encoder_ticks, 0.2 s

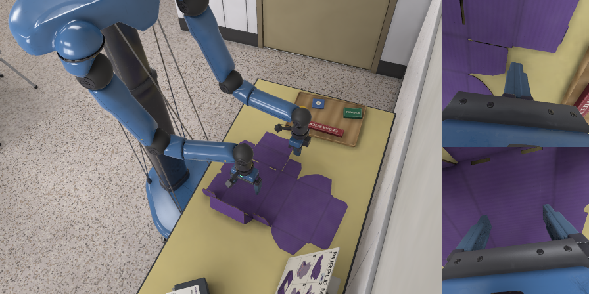R joints -31 13 80 0 -93 -71, 455 4 814, 0 -1 -100, -98 -20 0, 94. L joints 8 14 77 2 -90 4, 516 266 803, 0 -3 -100, -19 98 -3, 0. Torso joints 742. Base. Camera 1016 -550 2189, -45 37 -81, 74 67 -11
1700,2192,2956,2044,995,1243,94,2134,2202,2920,2070,1021,2089,0,742,0,0,2048

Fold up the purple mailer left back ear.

1702,2194,2907,2049,1046,1252,94,2134,2202,2920,2070,1021,2089,0,742,0,0,2048
